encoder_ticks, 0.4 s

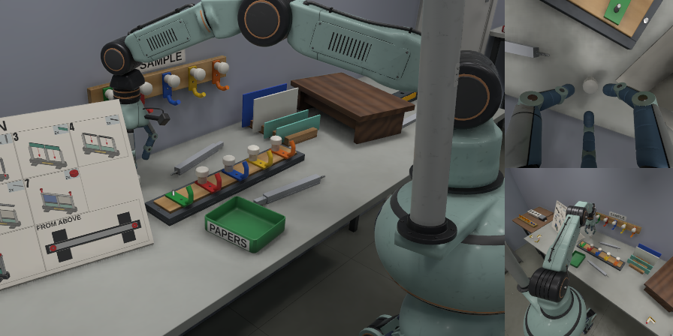R joints -24 64 45 -4 65 -60, 606 280 83, -1 -1 -100, 8 100 -1, 50, tips 0 -33 146, 29 16 146, -29 17 146. Torso joints 279. Base. Camera -363 905 662, 60 -65 -47, -72 -69 4
1775,2775,2561,2008,2786,1364,50,0,-33,146,29,16,146,-29,17,146,279,0,0,2048

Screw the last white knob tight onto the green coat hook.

1775,2819,2543,2006,2756,1366,51,0,-34,146,29,16,146,-29,17,146,279,0,0,2048
